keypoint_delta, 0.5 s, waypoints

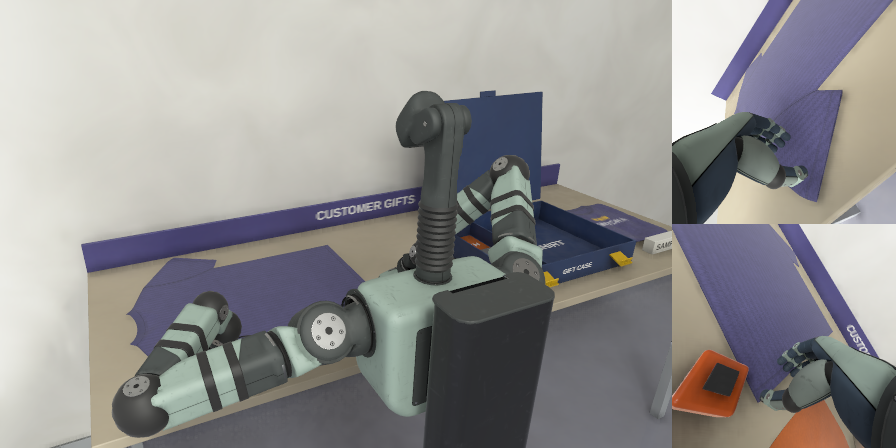R 144 771 1238, -1 100 -1, -70 0 72, 40, tips 13 13 104, 18 66 106, 3 65 105, -10 66 102. L -256 767 940, 0 100 0, 42 0 -91, 40, tips 12 -13 104, 18 -66 105, 4 -66 105, -10 -67 102. Base. Camera 813, 0 40 92, 100 1 0

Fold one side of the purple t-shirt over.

R496529504502499496496499502t500499501i500500500m500500500r500500500 L500529500502501496498501504t500501500i500500500m500500500r500501500 B500500500
